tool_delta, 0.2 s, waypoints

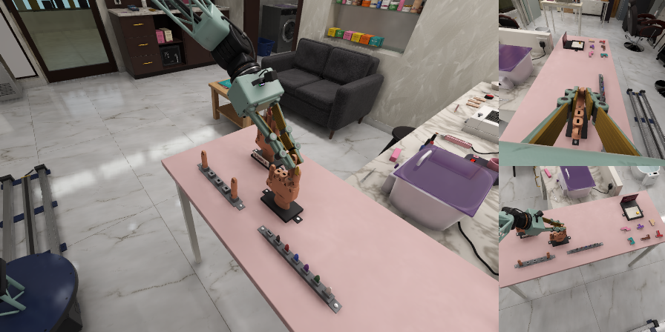R 125 377 473, 50 64 -59, -78 4 -62, 17. Camera 1395, 2 65 76, 100 -3 0

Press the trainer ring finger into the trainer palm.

R496500499499499499492
